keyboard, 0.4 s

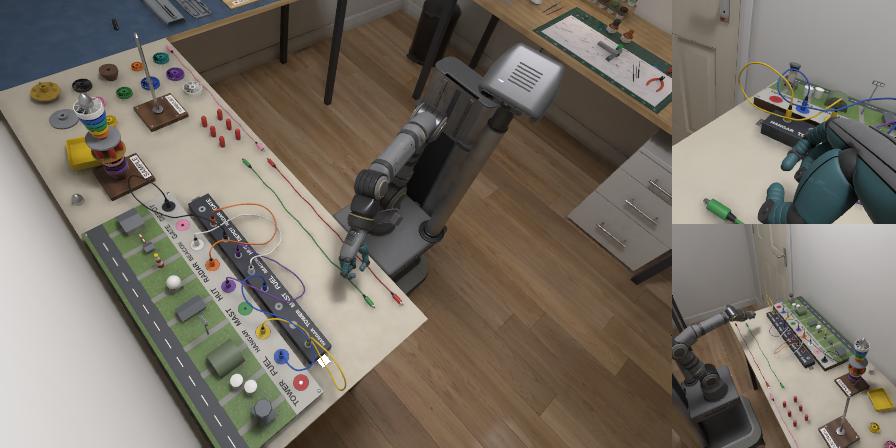R 171 899 435, 33 85 -41, -74 -3 -67, 8, tips 14 25 91, 15 54 92, 5 36 62. Base. Camera 987, 11 84 53, 99 -13 0

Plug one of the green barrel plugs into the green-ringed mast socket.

> d17 f34 s5 k3 e1 l4
